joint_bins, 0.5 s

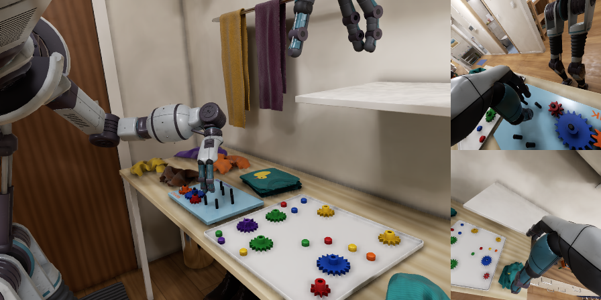R joints 127 77 -92 124 80 -80 48, 566 -352 525, 0 0 -100, 100 0 0, 119, tips 21 -14 152, 30 130 154, 6 130 155. L joints 40 48 -39 106 92 -88 -76, 501 207 94, -1 -2 -100, 44 90 -2, 30, tips 21 -33 153, 34 -83 154, 9 -83 154. Torso joints 547. Camera 165 -845 518, 35 90 -26, 92 -38 -8

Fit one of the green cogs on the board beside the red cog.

128 128 128 128 128 128 128 255 128 128 128 128 128 128 128 128 128 157 82 112 86 107 127 142 64 128 128 128 128 128 128 128 128 128 128
